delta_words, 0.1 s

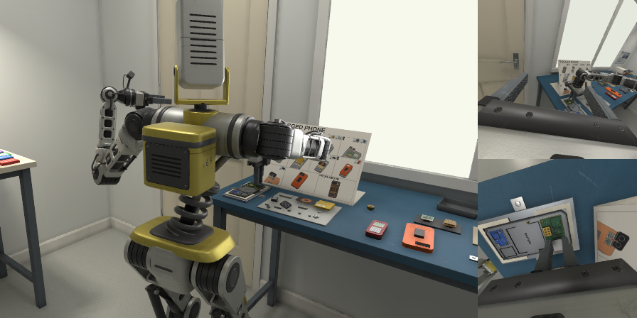R 99 457 1370, 0 100 0, 56 0 83, 19. L -289 139 1389, 91 7 41, 41 1 -91, 110. Base. Camera 500, 1 26 97, 100 -4 0

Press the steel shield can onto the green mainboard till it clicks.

R right 1 down 1 tipaway 0 close 19 L right 0
